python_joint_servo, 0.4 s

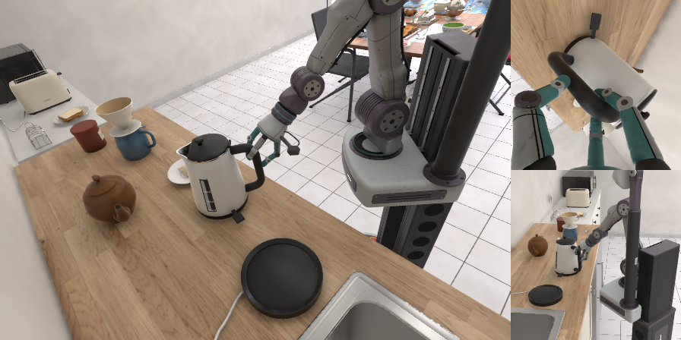R joints -15 2 142 -8 4, 410 94 153, 67 18 -72, 71 12 70, 21, tips 0 -43 122, 3 2 121, -5 3 121. Torso joints 645. Camera 315 677 597, 12 -76 -64, -99 -4 -14
arm.servo_j([-0.259, 0.035, 2.481, -0.146, 0.068])
arm.gripper.move(0.021)
arm.move_thumb(0.000, -0.043, 0.122)
arm.move_index(0.003, 0.002, 0.121)
arm.move_middle(-0.005, 0.003, 0.121)
torso.move(0.645)

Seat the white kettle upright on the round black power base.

arm.servo_j([-0.255, 0.021, 2.464, -0.137, 0.061])
arm.gripper.move(0.033)
arm.move_thumb(0.000, -0.011, 0.113)
arm.move_index(-0.026, -0.015, 0.087)
arm.move_middle(0.025, -0.014, 0.088)
